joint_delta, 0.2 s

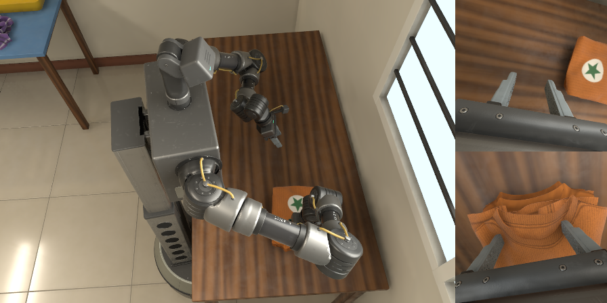R joints 78 35 -116 110 -62 -19 84, 409 -251 65, -3 0 -100, -98 20 3, 100. L joints 52 25 -105 138 68 -109 -149, 393 98 187, 42 -16 -89, -22 -97 7, 50. Torso joints 835. Base. Camera 95 -693 1427, 6 53 -85, 98 -18 -4

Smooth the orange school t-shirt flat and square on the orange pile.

R499501500498502500497500 L500500500499501500499500 B500500500
